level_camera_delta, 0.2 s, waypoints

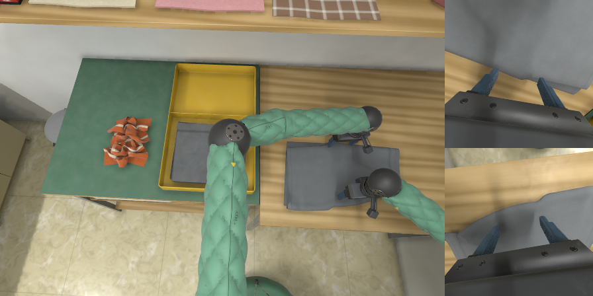R 487 975 187, 0 100 0, -100 0 -8, 83. L 480 976 404, 0 100 -1, -100 0 -8, 82. Base. Camera 1046, -1 93 37, 100 1 0

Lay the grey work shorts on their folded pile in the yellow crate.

R492523501500514500500 L511523502501514500500 B500500500
